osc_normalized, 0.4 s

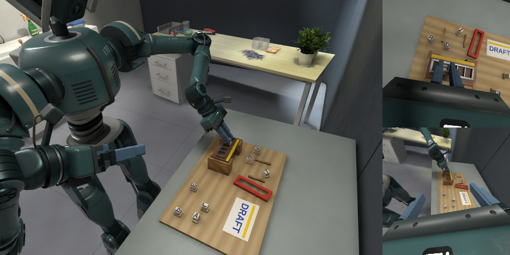R 383 -205 343, 18 88 -44, 93 -1 37, 110. L 492 193 105, 63 0 -78, 0 -100 0, 15. Base. Camera 691 -448 675, -38 69 -61, 89 46 -4

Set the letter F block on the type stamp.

[0.000, 0.000, 0.000, 0.000, 0.000, 0.000, -1.00, 0.000, 0.000, 0.000, 0.000, 0.000, 0.000, 0.50, 0.000, 0.000, 0.000]
